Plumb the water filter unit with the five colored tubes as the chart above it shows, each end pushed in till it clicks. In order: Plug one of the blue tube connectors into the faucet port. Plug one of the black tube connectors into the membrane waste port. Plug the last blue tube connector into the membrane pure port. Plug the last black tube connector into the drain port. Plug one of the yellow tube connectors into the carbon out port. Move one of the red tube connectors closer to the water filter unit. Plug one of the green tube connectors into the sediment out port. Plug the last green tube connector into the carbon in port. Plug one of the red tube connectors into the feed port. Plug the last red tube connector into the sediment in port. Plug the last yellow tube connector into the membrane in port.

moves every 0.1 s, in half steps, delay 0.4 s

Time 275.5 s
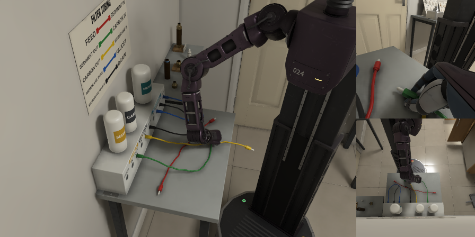C542 R539757501489584553598500520005t514527605i513552606m505537562r491534555l482533550e519661495

Rt500514495i502487495m500500497l501500498
R502500500t500510497i500490497r500500498
Rm500500497r500500498l500500498
R500492500500498500500r500500498l500500498
R500476498500496500500t501513495i502487495m500500497r500500498
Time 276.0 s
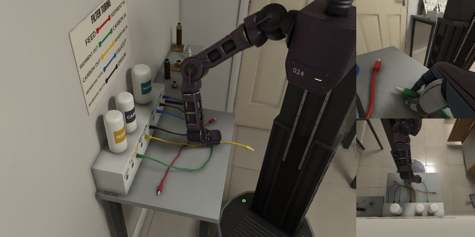C542 R539757502489584553598500520001t514530604i514551605m505537559r491534553l482533548e519661495

R495456492498490500500t501511496i502489496r500500498l500501498
R487440487496484500500t501510497m500500498r500501498
R485446489496484500500m500500498r500501498l500501498
R492470495498490502500t502512496i502488496m500501498
R498490498t502511497i502490497r500501499
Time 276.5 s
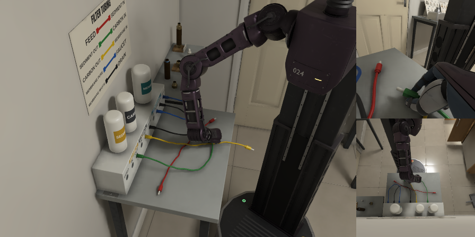C542 R539754501488584553598500522002t513529604i513551605m505537555r492534550l482533545e518660495

Rl500501499
Rr500501499
R498496496500498498500i501489496
R473476482494482498500
R444456468486464499500
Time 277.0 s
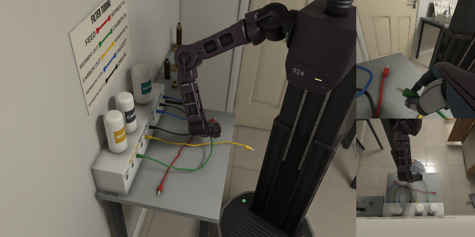C542 R536746500482585549595502531003t514529604i514551605m505538553r492535548l482535543e513652498

R425454457482454499500
R417468453484452497500e479462481
R413480450488450499500t502514495i502487495r500501500e482470465
R408484446492450503500t501511496i501490496
R410490446498450506500
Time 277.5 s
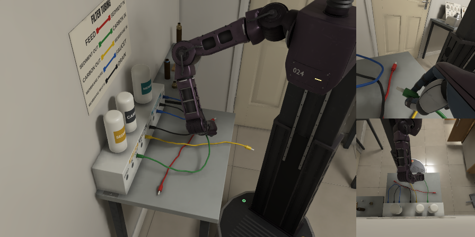C542 R528740495476588540589503546003t514529604i513551605m505538553r492535547l481535543e511648498

R410496448501450512500t502513495i502487495
R409502450503450516500t502516494i503484494
R409506454503454520500t502518493i503482493
R418512465501460518500t503520491i504479491
R428516477501466514500t503522490i504477490
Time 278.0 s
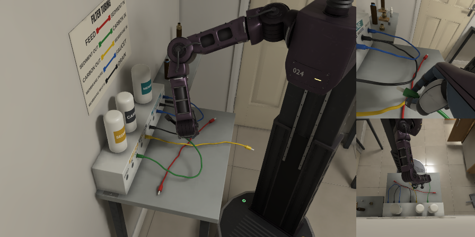C542 R502736481460590518557509582003t513529604i513551605m505538553r492536547l482535543e507642488

R445518492499476508500t504523489i505476489
R460516499498486506500
R480508503
R496502500500498502500t503519492i504479491
Rt502511496i503486495
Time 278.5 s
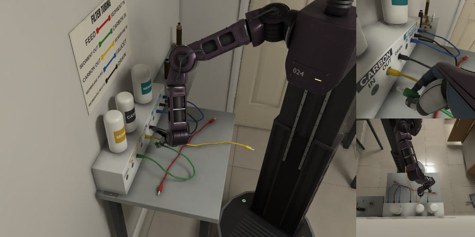C542 R483739472446584505528513595002t513530604i514551605m505538553r492536547l482535543e508644481

Rt502508497i502489496
hold
Rt502510497
hold
R504500502
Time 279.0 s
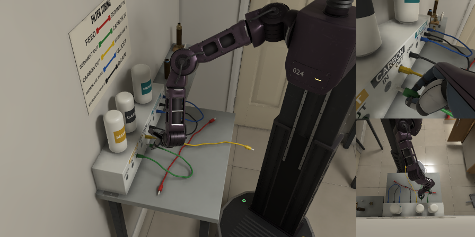C542 R478740472444583502523514596002t514530604i514551605m505538553r492536547l482535543e509646480

hold
hold
hold
R492504501
R482510503
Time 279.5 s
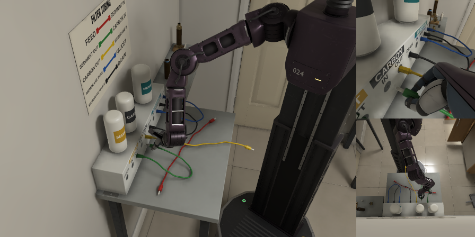C542 R479740473444583502523514596003t514529604i514551605m505538553r492536547l482535543e509646480

R480510503
R484502503498498500500
R486498503
R488498503500500500500
R492498501
R498496500
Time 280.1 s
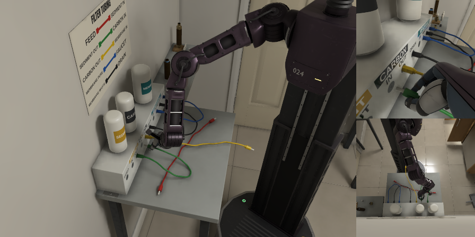C542 R475742473444583502523514596003t514529604i514551605m505538553r492536547l482535543e510648479

R498492502
R496488502
R494490502
R494494500t504513496i502487496
R490498501t504516494i502485494
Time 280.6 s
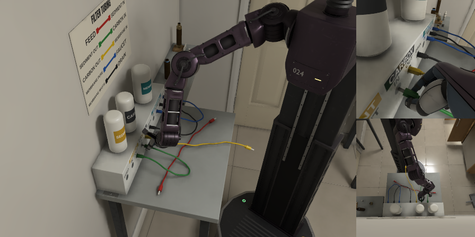C542 R473742474444583501523514596003t514529604i513551605m505538553r492536547l482535543e510648479

R488498499t505518493i503482492
R490498501t506520492i504479491
Rt506522491i505477490
Rt506523490i505476489
hold
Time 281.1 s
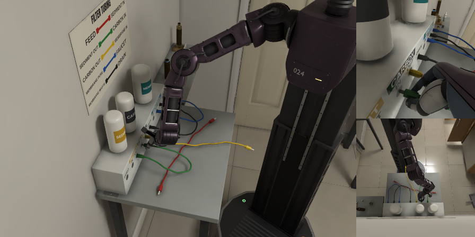C542 R472741474445583501523514596003t512530604i513551605m505538553r492536547l482535543e509647480

hold
R500498500t505518493i504481492
R504498500t502506498i501493498
Rt500499500i499501500
R502498498t498497500i496503500
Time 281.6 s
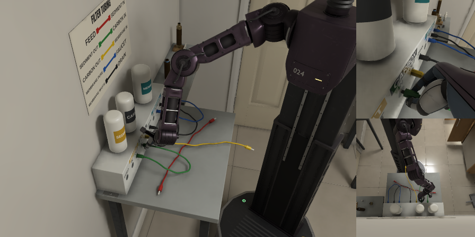C542 R471741474445583501523514596002t513530604i513551605m505538553r492536547l482535543e510647480

R512498495500500496500
R524498494497498492500
R526496494497498492500t500499500
R522498497498500494500i500500499
Rt501498500i500499500m500500502r500500501l500500501
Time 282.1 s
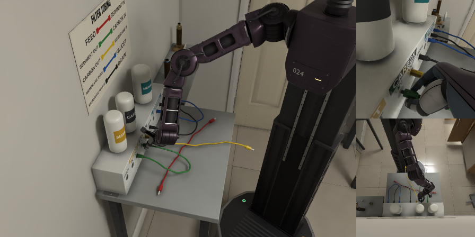C542 R472741474444583501523514596005t513528604i513553605m505538553r492536547l482535543e509647480

R506500500t500498500i499500500m500499505r500500503l501498503
Rt500498500m500498504r500499504l501498505
Rm500499505r500498506l500499503
Rm500501503l500500501
Rt500504500i501495500m500500505r500499504l500499503
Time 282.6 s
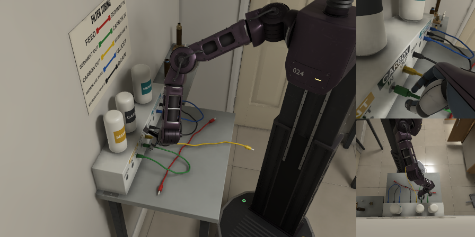C542 R476741473449586500524514596008t513526604i513554605m505538554r492536548l481535543e509645482

hold
Ri501495500
Rt500503500i500495500
Rt500503500i500497500
Ri500501500
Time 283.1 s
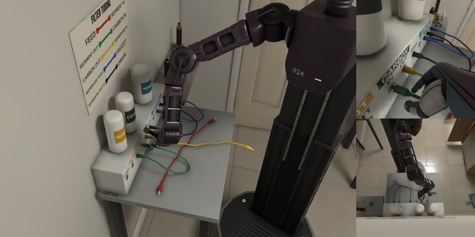C542 R476741473449586500524514596006t513526604i513552605m506536561r492534555l482533548e509645482

Rt500503500
Rt500503501i500501500
Rt500503501
Rt500504500
Rt500506500
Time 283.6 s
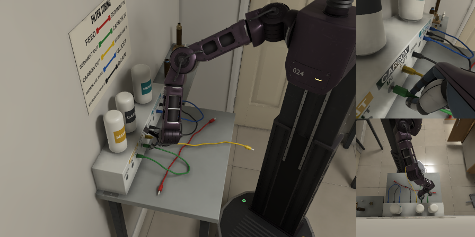C542 R476741473449586500524514596000t513530604i513549606m506536562r492534555l482533550e509645482

Rt500505498i501494498
Rt501511496i502487496m500500498r500500498l500501499
R502498500t501511496i502486496m500500497l501500498
R498498500t501511496r500500497l501500498
R492498501m500500497l501500498
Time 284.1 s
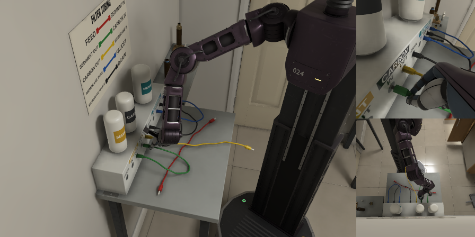C542 R476741473449586500524514596000t513534605i513551606m506536562r492534555l482533550e509645482

R484496501t501510497i502490497m500500497r500500498l500500498
R476496504t501511496i502489496r500500498l500500498
R472496504t502513496i502488496m500500497r500500498
R470496504t504513495i502485495r500500498l500501499
R472496504t507514495i503483494m500501498r499501498
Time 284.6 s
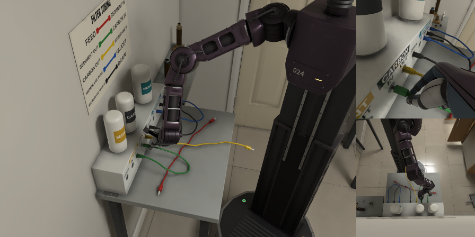C542 R476741473449586500524514596000t512534605i513549606m506536559r492534553l483533547e509645481

Rt507515495i503482494l500501499
Rt508516494i504481493
Rt508517494i504480492r500501499
Rt508518493i503478491
Rt505514495i498482493
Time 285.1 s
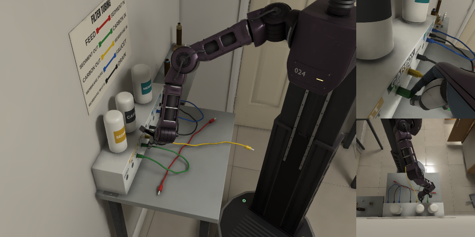C542 R473740474450586500524514596000t506536604i513551606m506537555r492534549l482534545e509645481

Rt508511497i494488496
Rt510509498i497489496m500500502r500500501l500500501
R496502496t512511498i500487496r500499502
R504504496t512513497i501486495
R510504493t512515496i502485494
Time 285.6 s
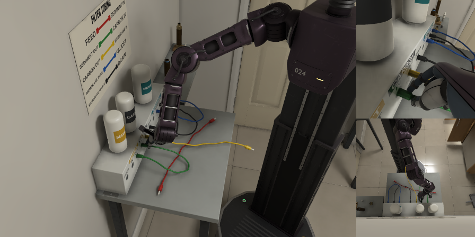C542 R472739474449586500524514596000t502535603i516550606m506537555r492535549l482534544e509645482

R515502491t512516495i503484494
Rt511518495i503483494m500500499r500501499
R506500496t507511497i501490497
Rt506510497m500499500r500500501
Rm500499501l501500501
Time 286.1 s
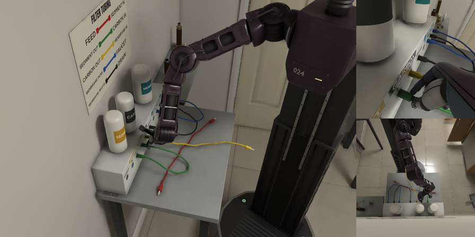C542 R473739474449586500524514596000t503533604i513550606m506537557r492534550l482534545e509645482

Rt506512496i502488496
Rt506514496i502487496
Rt506515495i502486495r500500499
Rt506516494i502485494l500500499
Rt506514495i502487495
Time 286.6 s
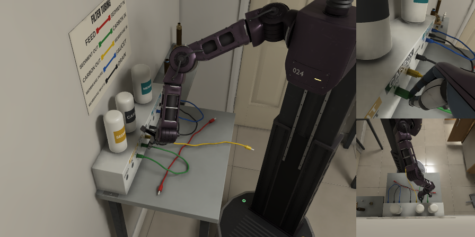C542 R474740474449586500524514596000t507533605i513549606m506537556r492535551l482534546e509645482

R506500496t506504498i501496498m500500502r500500501l500500501
Rt505491500i500507500m499501503r500500503l500499503
Rt505486500i500511500m499501503r500500503
Rt503486500i499511500m500501503r500500503
R502498500t501492500m500500502l500500501
Ri499502500l500500501
Rm500499501r500499501l500500501
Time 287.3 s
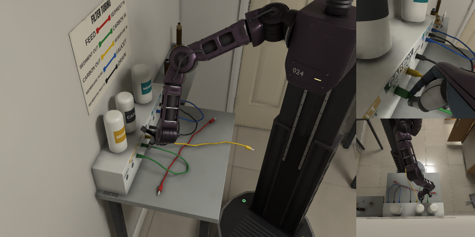C542 R474740474449586500524514596000t510531605i513550606m506537559r492535552l482534547e509645482

hold
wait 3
R506492500
R512480497500502500500
R520462493498508500500
R529444486494518502500
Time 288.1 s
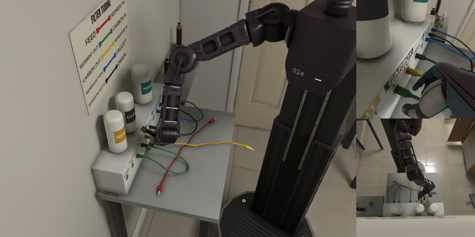C542 R474740473449586500524514596017t513519605i512560606m505536562r492534555l482533549e509645482

R537434478490526505500
R536434472490532505500e487456509
R532440470490534505500e488456495
R526450470490534505500e489458487
R519464477492526503500e493470490
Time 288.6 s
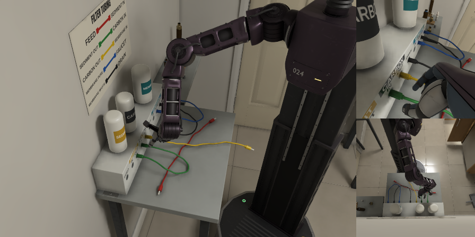C542 R478731471448585502531517593017t513519605i512560606m505536562r492534555l482533549e506640485

R511482487e495482492
R504494498500504500500e498494496
Re500502500
hold
hold
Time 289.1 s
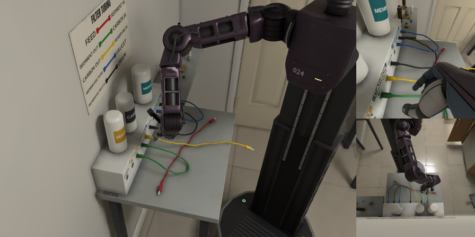C542 R485719465446584508553526581017t513519605i512560606m505536562r492534555l482533549e503629484

hold
R506502498498502500500
R516508497496506496500
R532516496491512489500
R548524491487520483500
R563532486480528477500e502510504
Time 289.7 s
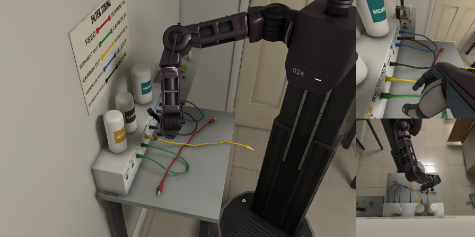C542 R485719465447584509554526580017t513519605i512560606m505536562r492534555l482533549e503629484

R579536479476538471500e502512504
R592536468474548468500e505518508
R599532455472558466500e507526514
R603528445470568464500e507524516
R600520435469578462500e507526518
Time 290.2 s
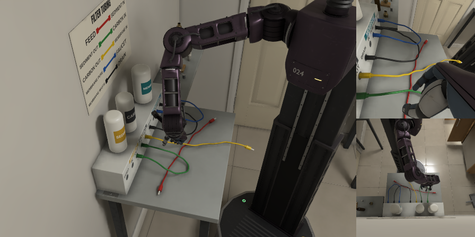C542 R496725463460591507570526567017t513519605i512560606m505536562r492534555l482533549e504631485

R589512424473588462500e509528519
R571504415478598463500e511528521
R548500411482608465500e514532525
R524500410488620465500e514530527
R499504416498636464500
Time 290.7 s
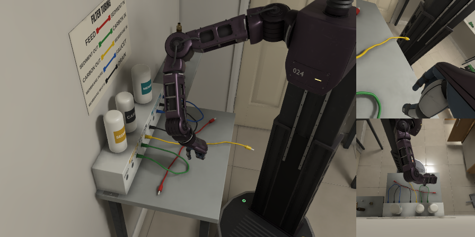C542 R523733447494600496600507503017t513519605i512560606m505536562r492534555l482533549e506638488

R470510432510648461500
R451514455515652457500
R438510478515648457500
R430502499511642459500e534536562
R421494517504634464500e534530560
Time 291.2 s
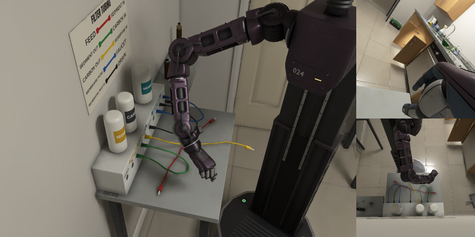C542 R529733427512598485557481420017t513519605i512560606m505536562r492534555l482533549e509644492

R418486531496622470500e534524556
R415482546492616476500e532516554
R419478555489606483500
R424476563487596487500
R432474565485586491500
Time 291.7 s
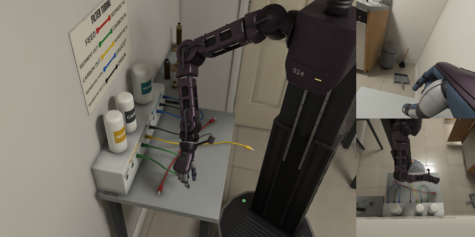C542 R512734424522593472438491422017t513519605i512560606m505536562r492534555l482533549e516653505

R444476562488572495500
R455478555490558499500
R467480544492546501500
R478486531494532502500
R487492517496518502500
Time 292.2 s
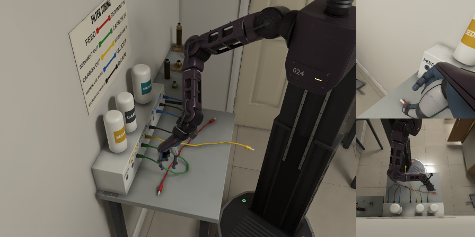C542 R492729439502587451400499496017t513519605i512560606m505536562r492534555l482533549e522655517

hold
hold
R502498498500500500500
hold
hold
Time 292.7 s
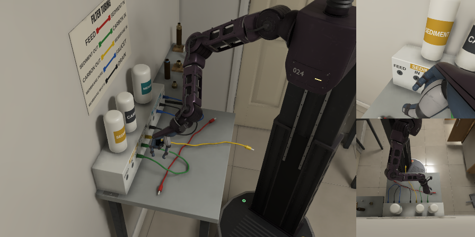C542 R485725448486584448403500526017t513519605i512560606m505536562r492534555l482533549e524654521

hold
R502500498
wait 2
R502502494t499502500i500497500
R503516480504500500500t500505499i501494499
R504532466510498497500t501512497i502487497m500500498r500500498l501500499
R505548456512496497500t500501500i500500499m500500501r500500501l501500501
R505558458512498497500i499504501m500500501r500500501
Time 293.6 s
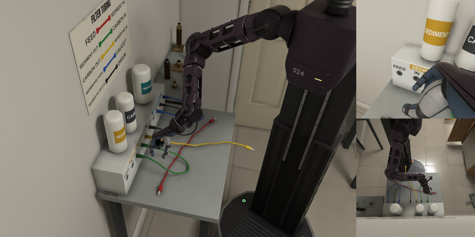C542 R485725447486584447404500526017t513519605i512560606m505536562r492534555l482533549e524654521

R508566463510498497500r500500501
R506568472508498497500
R505570480
R503570486504500500500
R503560492
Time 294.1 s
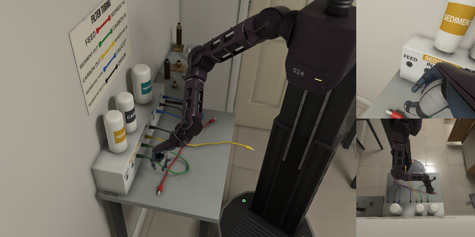C542 R485738438489588455403500524012t513522604i513557605m505536563r492534556l483533550e527665509

R502548496
R502534498
R502522500
R502510500
hold
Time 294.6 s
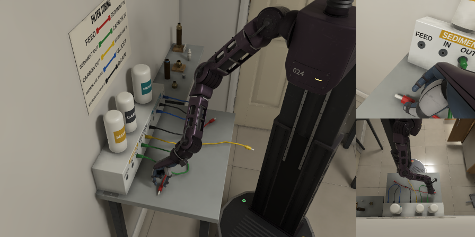C542 R486753435490590457403500524013t512522604i513557606m505536563r492534556l483533550e532673499

Rl500499500
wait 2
Rt500505500i500494500
R502502498
Rt500505500i501493500
Rt500505500i501492500
Ri501493500
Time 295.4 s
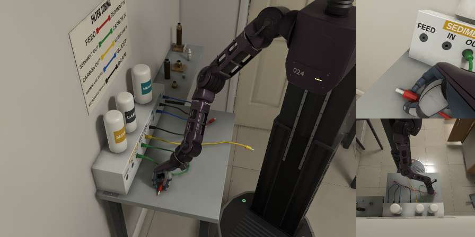C542 R486757435490590457403500524013t513522604i513557606m505536563r492534556l482532550e534675496

Rt500506498i501491497
R502502498t501518494i503480492m500500498r500500498l500500498
Rt502528489i505471486m500500497
Rt503530487i506471485r500500497l501500498
Rm500500497l501500498
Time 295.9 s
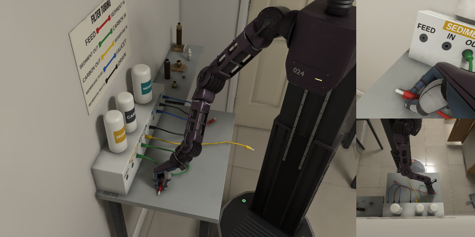C542 R486757435489590457403500524004t513526605i513551607m505536563r492533556l482532550e534676496

Rm500500497r500500498
Rr500500498l500500498
R504494494m500500497r500500498l500500498
R507484490500502496500
R514474475499502492500t503526489i505474487m500500497r500500498l500501498
